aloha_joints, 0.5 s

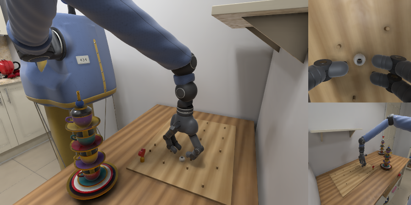R joints 110 22 -128 104 -57 11 1, 751 -89 47, -1 0 -100, -98 21 0, 34, tips 0 -29 159, 15 28 160, -15 28 160. Torso joints 663. Base. Camera 954 -622 475, -50 79 -35, 85 53 -1
[1.921, 0.379, -2.234, 1.807, -0.990, 0.199, 0.020, 0.22, 0.000, -0.029, 0.159, 0.015, 0.028, 0.160, -0.015, 0.028, 0.160, 0.663, 0.000, 0.000, 0.000]

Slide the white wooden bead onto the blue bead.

[1.884, 0.381, -2.236, 1.795, -0.979, 0.163, 0.011, 0.22, 0.000, -0.029, 0.159, 0.015, 0.027, 0.160, -0.015, 0.027, 0.160, 0.663, 0.000, 0.000, 0.000]
